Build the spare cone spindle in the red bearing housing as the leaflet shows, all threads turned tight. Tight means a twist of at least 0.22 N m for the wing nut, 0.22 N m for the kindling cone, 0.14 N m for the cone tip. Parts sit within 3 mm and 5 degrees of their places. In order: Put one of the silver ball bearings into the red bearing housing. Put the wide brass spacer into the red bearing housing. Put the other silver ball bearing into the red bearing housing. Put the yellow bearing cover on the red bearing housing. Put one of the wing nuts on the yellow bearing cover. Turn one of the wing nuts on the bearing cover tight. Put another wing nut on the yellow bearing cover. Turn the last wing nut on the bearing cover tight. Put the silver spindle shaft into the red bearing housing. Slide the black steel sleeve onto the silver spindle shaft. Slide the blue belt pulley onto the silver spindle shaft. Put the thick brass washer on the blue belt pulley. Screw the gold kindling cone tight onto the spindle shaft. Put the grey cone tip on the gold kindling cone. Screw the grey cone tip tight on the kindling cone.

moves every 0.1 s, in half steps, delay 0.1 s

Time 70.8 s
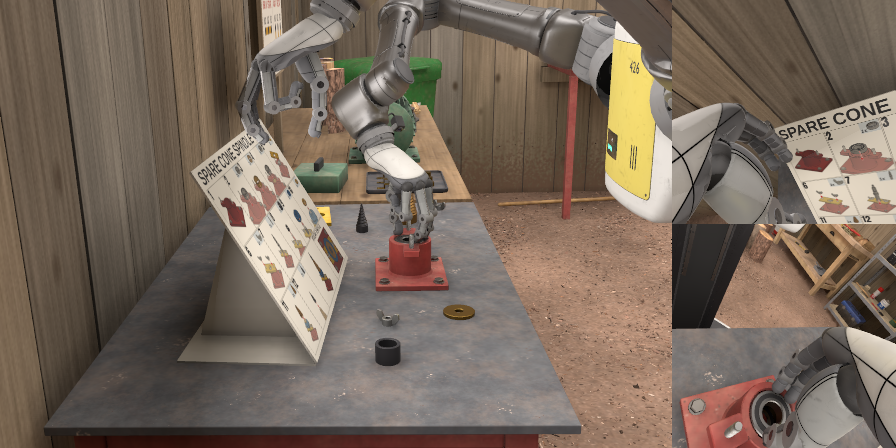C516 R531593566500600500561500420039t514523636i526579637m507576637r489544571e547500652 L486539503501600501595499530054t513484634i525414636m507414635r489456572e551478433

R462450551500532500500t501508499i499491498m500495498e539472538
R435468584500554500500t502509499i499492498e554482558
R419484602500564500500i500495499e559494563
R416490605500566500500i500498500e553496552
R416490605500566500500e547492541
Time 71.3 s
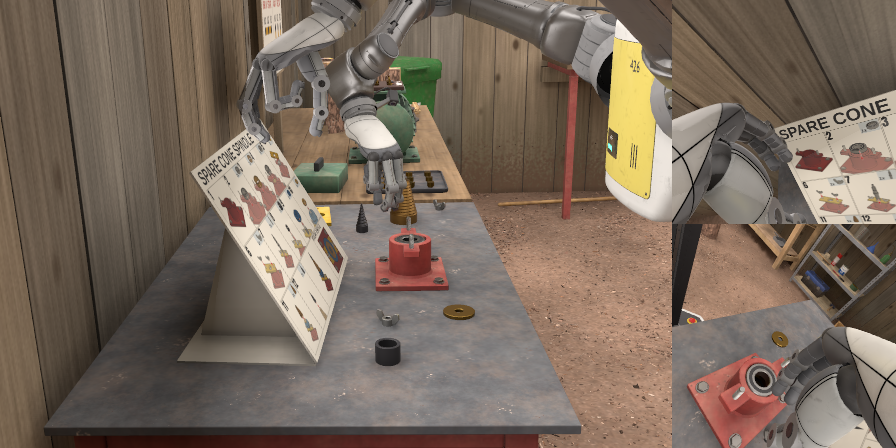C516 R517583583500600500526500403026t515529634i526572635m507572635r489544571e561494666 L486538503501600501595499530054t513484634i525414636m507414635r489456572e551478433

R417488603500566502500
R417488603502566502500
R417490603502568502500
R415490601502568502500e513486504
R415490601502566502500e503484495
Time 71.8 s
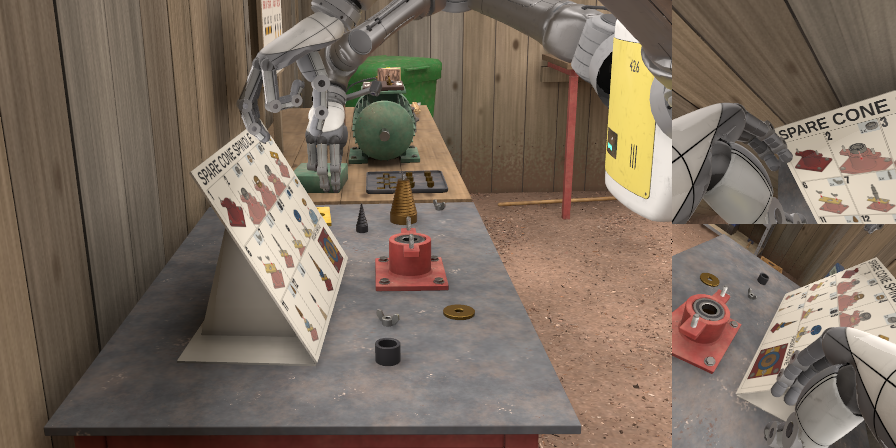C516 R495581610500600500468500405025t515530634i526571636m507572635r489544571e570492673 L486538503501600501595499530054t513484634i525414636m507414635r489456572e551478433

R415488601502566502500e494482487
R416488603502566502500e487480480
R415488601502568502500e477478469
R415488601502568502500e466482463
R415488601502566502500e462494464
